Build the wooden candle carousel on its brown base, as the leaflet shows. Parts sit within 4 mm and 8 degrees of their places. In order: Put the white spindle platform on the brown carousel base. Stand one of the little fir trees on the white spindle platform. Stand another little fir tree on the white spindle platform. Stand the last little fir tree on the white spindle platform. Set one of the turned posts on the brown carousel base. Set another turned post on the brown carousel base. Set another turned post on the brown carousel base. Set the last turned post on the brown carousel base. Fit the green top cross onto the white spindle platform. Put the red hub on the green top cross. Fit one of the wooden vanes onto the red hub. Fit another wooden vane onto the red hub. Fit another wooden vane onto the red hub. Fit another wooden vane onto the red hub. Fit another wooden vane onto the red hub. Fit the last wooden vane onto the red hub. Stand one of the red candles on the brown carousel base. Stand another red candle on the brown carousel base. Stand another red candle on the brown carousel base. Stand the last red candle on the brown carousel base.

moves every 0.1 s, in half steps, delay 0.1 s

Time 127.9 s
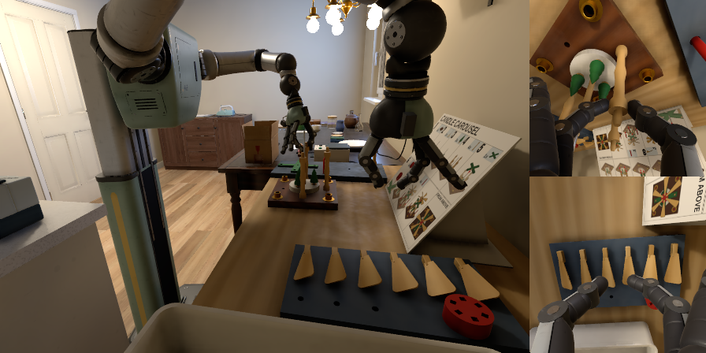C519 R556546366502599513598501479021t500480645i523600632m500519647r477599632e480457348 L535557489519592466584503555018t500519645i523414642m500484647r477417643e497474582

Lr500499500
Lt500501500
Lt500501500m500499500
L498494503t500503500m500497500r500500499
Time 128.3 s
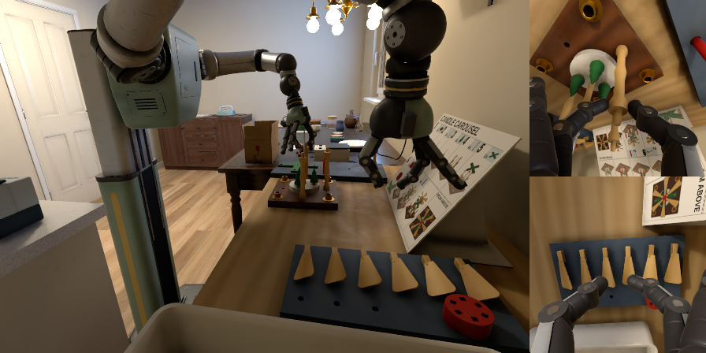C519 R556546366502599513598501479021t500480645i523600632m500519647r477599632e480457348 L535557489519592466584503555021t500521645i523414642m500482647r477416642e497474582

L498484503t500507500i500494496m500493500r500494496
L497460501i500489492m500493500r500489493
L501440503t500504500i500491493r500485490
L513446510500498500500i500492494r500488491
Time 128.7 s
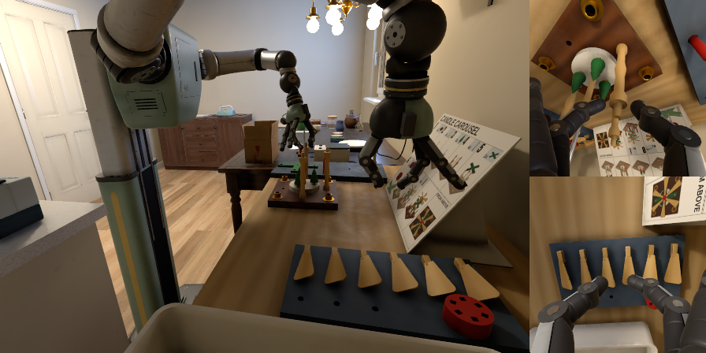C519 R556546366502599513598501479021t500480645i523600632m500519647r477599632e480457348 L535551489519592466584503555032t500526645i523407637m500476647r477409638e496471582

L529462518500494500500i500493494r500492493e496476500
L556478534500488500500i500494495r500495496
L579486548500482500500
L589492554500478500500i500497497
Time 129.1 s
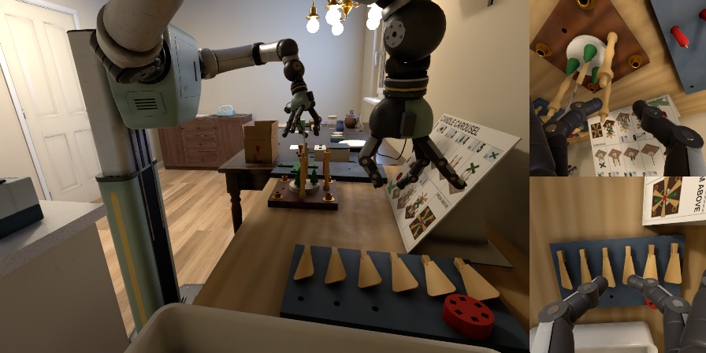C519 R556546365502599513598500479021t500480645i523600632m500519647r477599632e480457348 L544544495521592467580503560035t500527645i523400632m500474647r477398630e495468583

L589494554499478497500
L589496554499476497500
L587496553499474497500i500497497e512496484
L589498554501474498500
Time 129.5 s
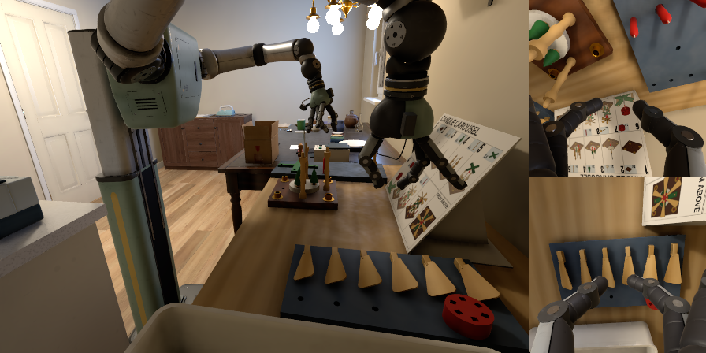C519 R556546366502599513598500479021t500480645i523600632m500519647r477599632e480457348 L565543506527592471568503573035t500527645i523400632m500474647r477398629e496468582

L589496554501474498500
L587498553501474498500
L590498552499472497500
L588498551499474497500
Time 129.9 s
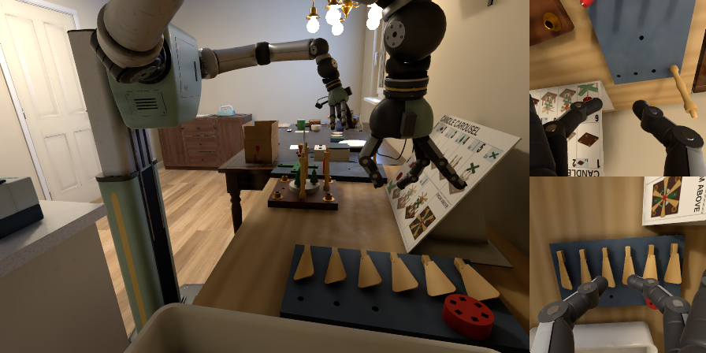C519 R556546366502599513598500479021t500480645i523600632m500519647r477599632e480457348 L585543518533592477552503585035t500527645i523400632m500474647r477398629e501468575

L587498553501476498500
L585500552501478498500
L583504548501478498500
L573508542501482498500
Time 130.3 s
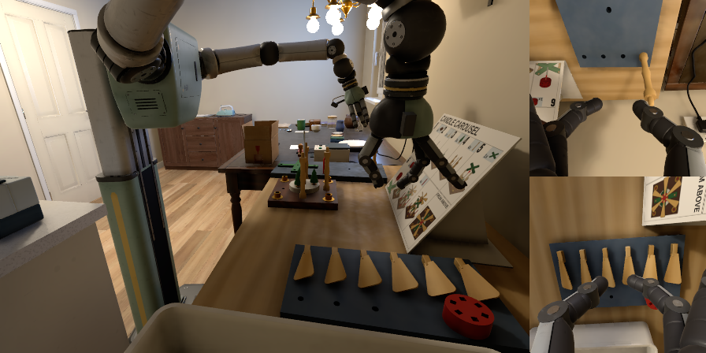C519 R556546366502599513598500479021t500480645i523600632m500519647r477599632e480457348 L605543529536592483536503593035t500527645i523400632m500474647r477398629e508470561

L556510534499488497500
L531516521499492497500
L510520511
L500514504
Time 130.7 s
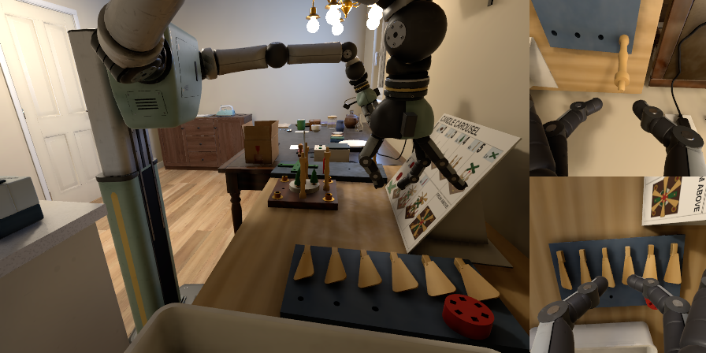C519 R556546365502599513598501479021t500480645i523600632m500519647r477599632e480457348 L616547535538591486529503596035t500527645i523400632m500474647r477398629e513474549

L495504504
hold
hold
hold
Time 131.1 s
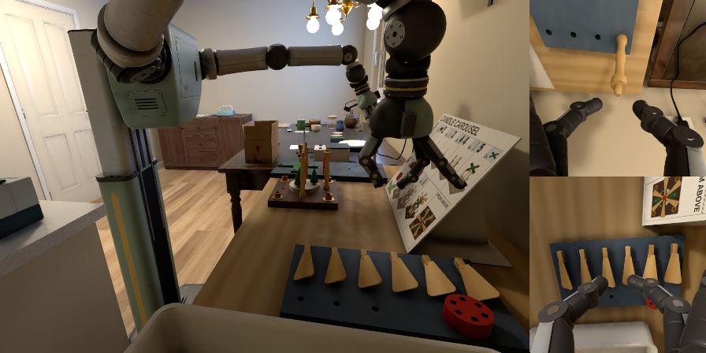C519 R556546366502599513598501479021t500480645i523600632m500519647r477599632e480457348 L616548536539591486528503596035t500527645i523400632m500474647r477398629e513475549

hold
L493500500
L490498501
L490498501
hold
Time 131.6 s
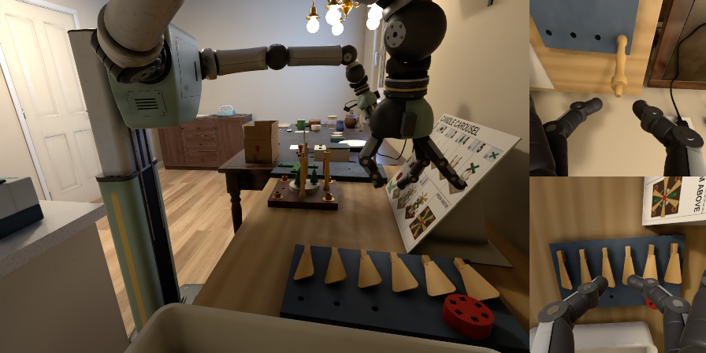C519 R556546366502599513598501479021t500480645i523600632m500519647r477599632e480457348 L616548536539591486528503596035t500527645i523400632m500474647r477398629e512474550

hold
L494514499
L494530499501502503500
L496536500
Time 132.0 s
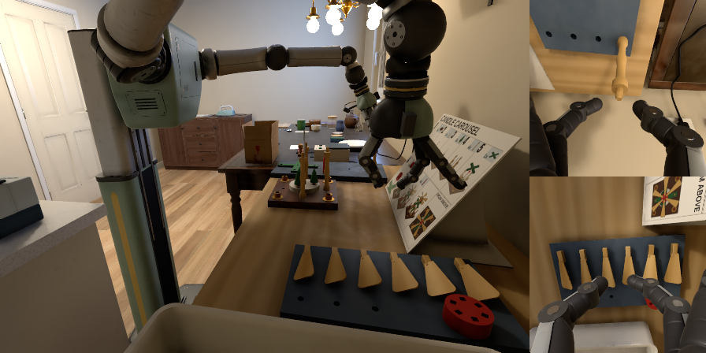C519 R556546366502599513598500479021t500480645i523600632m500519647r477599632e480457348 L616551536538592486529503596035t500527645i523400632m500474647r477398629e513476548

L497532498500500500500
L495524501
L493518503
hold
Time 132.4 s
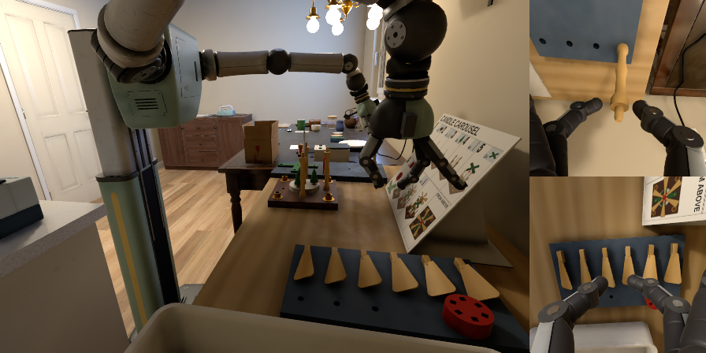C519 R556546366502599513598501479021t500480645i523600632m500519647r477599632e480457348 L616557535538592486529503596035t500527645i523400632m500474647r477398629e513480547

L493500500
hold
hold
Lt500497500i500497497m500503500
L493496503t500494500m500506500
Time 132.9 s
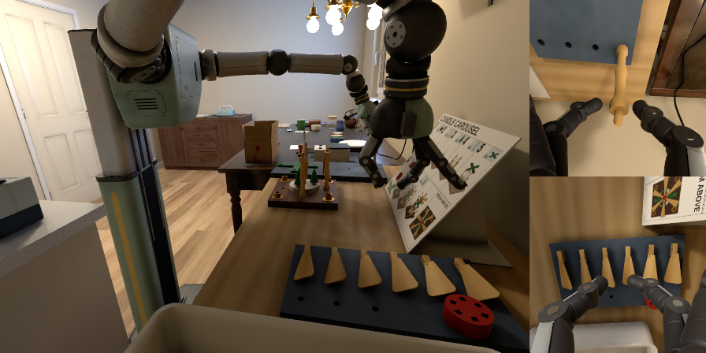C519 R556546365502599513598501479021t500480645i523600632m500519647r477599632e480457348 L616558535538592486529503596034t500526645i523400632m500475647r477398629e513480547

hold
Lt500494500i500497497m500506500
Lt500494500m500506500
Lt500494500m500506500
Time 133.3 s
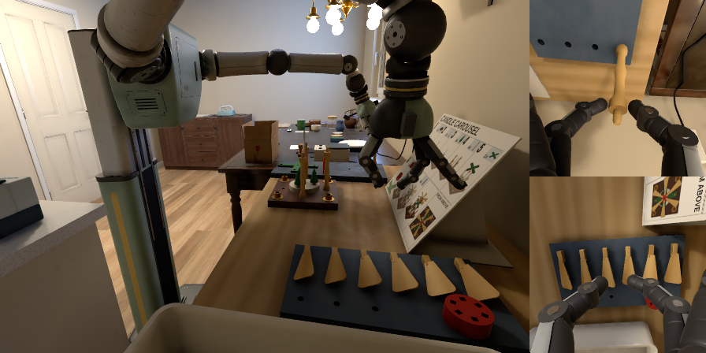C519 R556546366502599513598501479021t500480645i523600632m500519647r477599632e480457348 L616557536538592486529503596021t500520645i523401632m500482647r477398629e513480547

Lt500497500m500503500
Lt500497498i500497498m500506497
Lt500495498i500501500m500510496r500504503
Li500504503r500507506
Lt500493498i500506505
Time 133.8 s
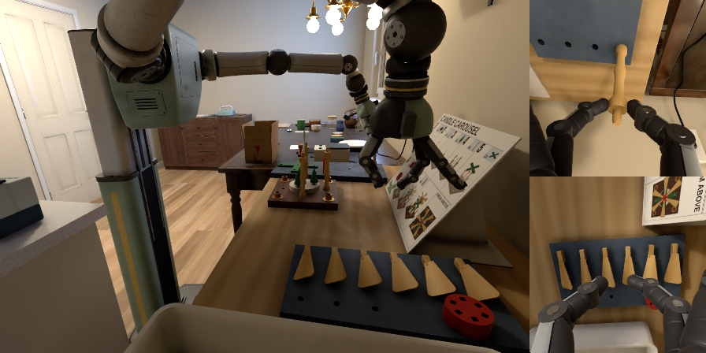C519 R556546366502599513598501479021t500480645i523600632m500519647r477599632e480457348 L616557536538592486529503596018t500519645i523401632m500483647r477400631e513480547

Li500506505m500509497r500506505
Li500507505r500505504
hold
L493488500
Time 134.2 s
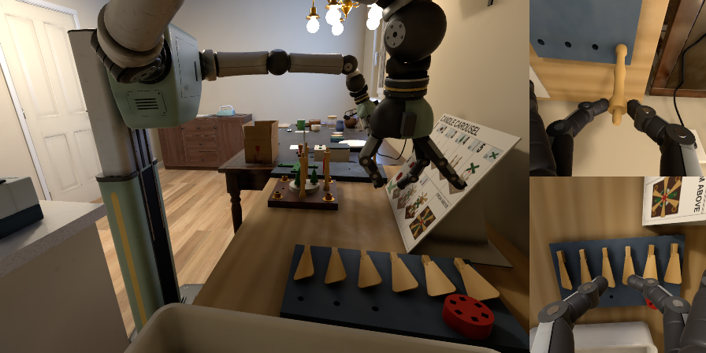C519 R556546366502599513598501479021t500480645i523600632m500519647r477599632e480457348 L616557535538592486529503596017t500518645i523408638m500483647r477406637e513480547

L493476500i500504502r500502501
L492468502i500504502
L490466501i500504503
L479466492500502500500i500505502r500503502
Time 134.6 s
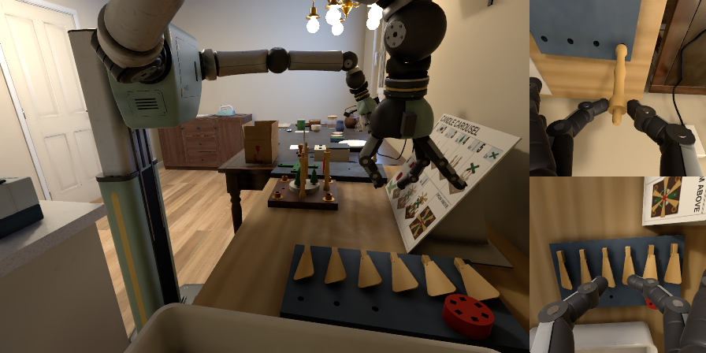C519 R556546365502599513598501479021t500480645i523600632m500519647r477599632e480457348 L616552536538592486529503596017t500518645i523413641m500483647r477409639e513477548

L464468478500506500500i500504502r500505503
L437476462499516502500i500501500
L417482447500522500500i500501500
L410488440500526500500
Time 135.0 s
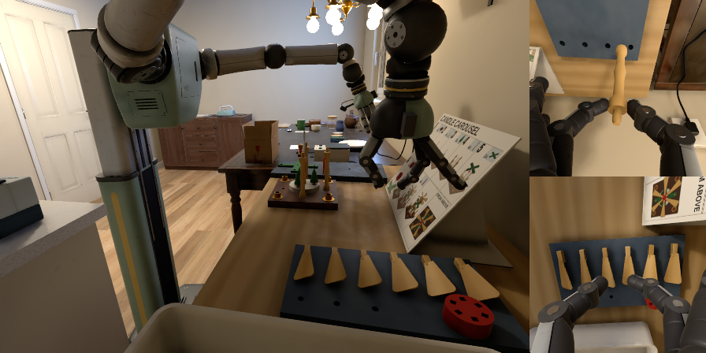C519 R556546365502599513598501479021t500480645i523600632m500519647r477599632e480457348 L606547529536592483536503593017t500518645i523417643m500483647r477413641e507472564

L407492437499528502500r500502501e476494547
L406496438499530502500e479494539
L407496441499532502500e479496534
L405496449499532502500r500502501e478496533
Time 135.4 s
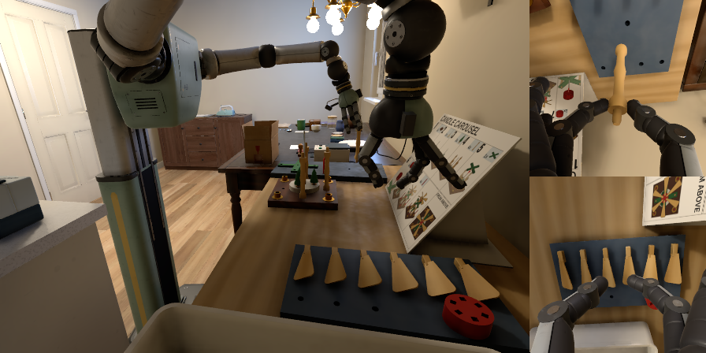C519 R556546366502599513598501479021t500480645i523600632m500519647r477599632e480457348 L589545517533592477553502585017t500518645i523418643m500483647r477415642e503471573

L400496456499532502500
L397496461499534502500
L398494468500534500500
L394496478500534500500
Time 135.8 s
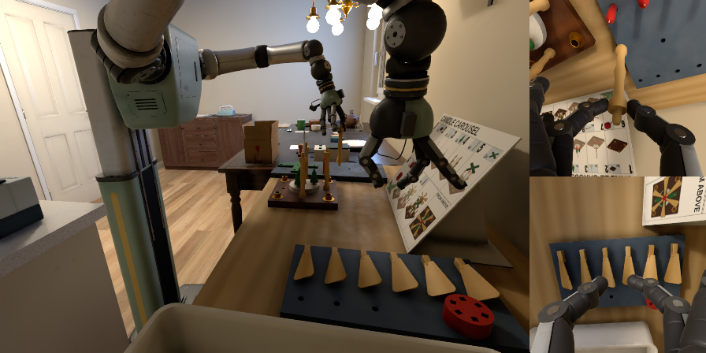C519 R556546366502599513598501479021t500480645i523600632m500519647r477599632e480457348 L565545506525592469574502567017t500518645i523418643m500483647r477416643e495471583

L393496484499532502500
L393496491499532502500
L393496496499532502500
L390498492499534502500
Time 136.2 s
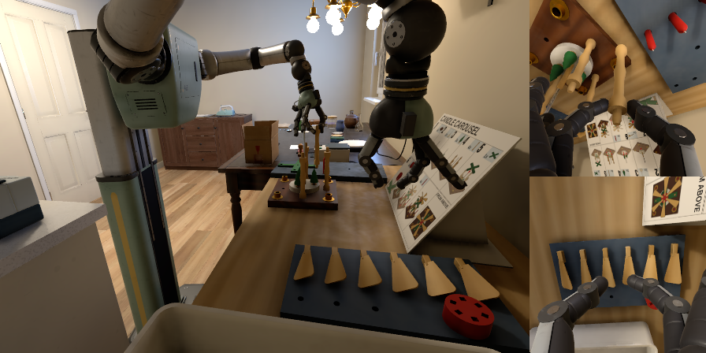C519 R556546366502599513598501479021t500480645i523600632m500519647r477599632e480457348 L541544502517592464588502548017t500518645i523418643m500483647r477417643e488472591

L392500486499532502500
L399502469501530503500
L411504450502530501500
L438510425500528500500e547494454
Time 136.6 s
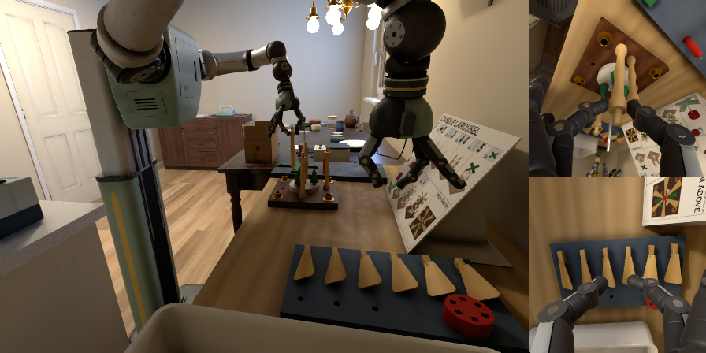C519 R556546366502599513598500479021t500480645i523600632m500519647r477599632e480457348 L519544497508592461597503526017t500518645i523418643m500483647r477417643e487473593

L468516406499526502500
L487518410499522502500
L495518427499516502500
L497520458500508500500
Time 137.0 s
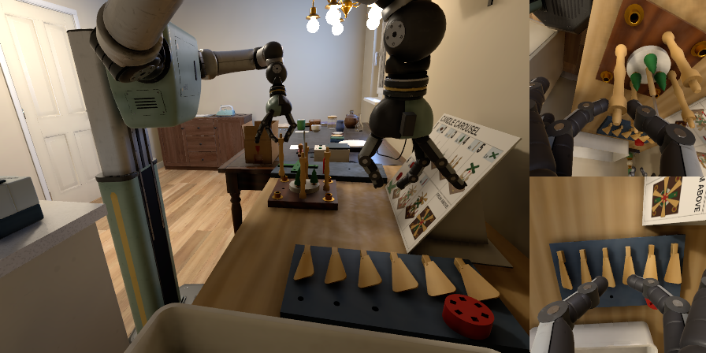C519 R556547365502599513598501479021t500480645i523600632m500519647r477599632e480457348 L512548479500592460600503508017t500518645i523418643m500483647r477417643e500473578

L497522486
L498514499498500499500
hold
hold
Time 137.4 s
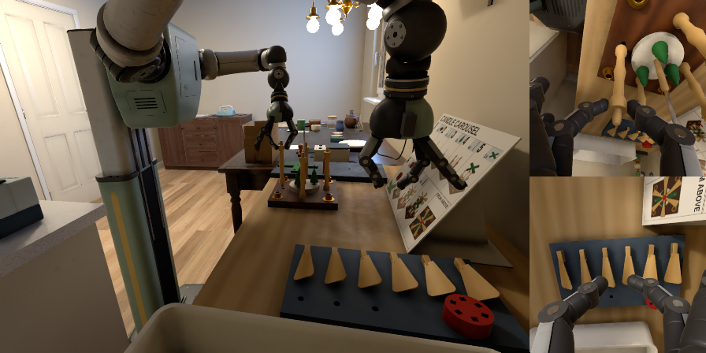C519 R556546366502599513598500479021t500480645i523600632m500519647r477599632e480457348 L512552475499592460600503505017t500518645i523418643m500483647r477417643e502475575

hold
hold
hold
L498498503
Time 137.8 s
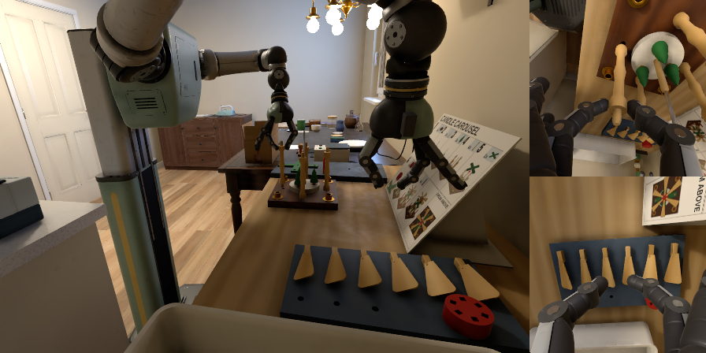C519 R556546365502599513598501479021t500480645i523600632m500519647r477599632e480457348 L512552475499592460600503505017t500518645i523418643m500483647r477417643e501475575

L501498503
L501498503
hold
hold
L499502502
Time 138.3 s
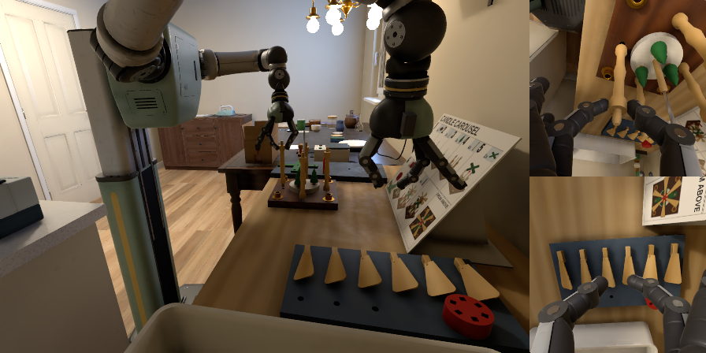C519 R556546365502599513598501479021t500480645i523600632m500519647r477599632e480457348 L513552475499592460600503505017t500518645i523418643m500483647r477417643e501475576

L501506503
L501506503
L499504502
L499506502
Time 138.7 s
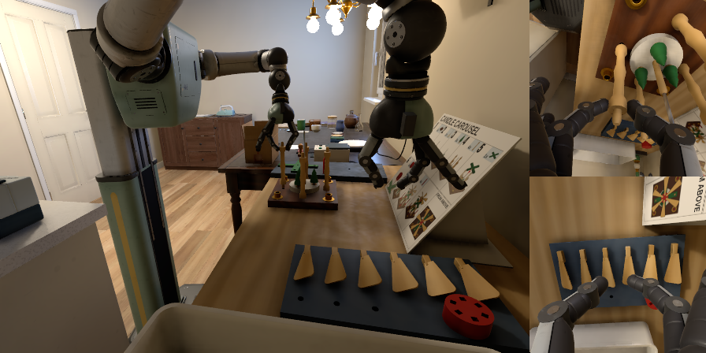C519 R556546365502599513598501479021t500480645i523600632m500519647r477599632e480457348 L513553475499592460600503505017t500518645i523418643m500483647r477417643e501476576

L496506502
L496502502
hold
hold
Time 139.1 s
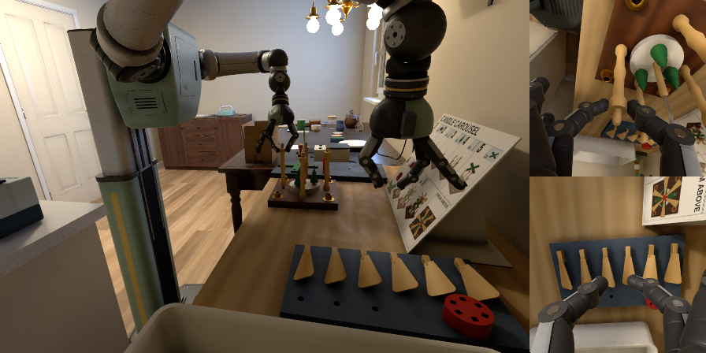C519 R556546365502599513598501479021t500480645i523600632m500519647r477599632e480457348 L513554475499592460600503505017t500518645i523418643m500483647r477417643e502477576

L497510501
L497520501
L497516501
L499504502
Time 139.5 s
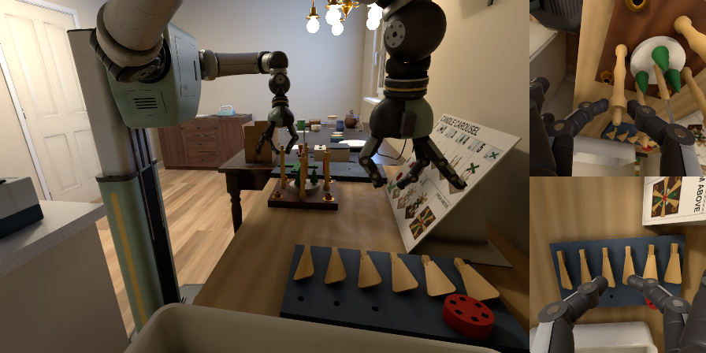C519 R556546365502599513598501479021t500480645i523600632m500519647r477599632e480457348 L513557475499592460600504505017t500518645i523418643m500483647r477417643e502479575

hold
hold
Lm500508498r500501500
Lt500502501i500496499m500500501r500498499
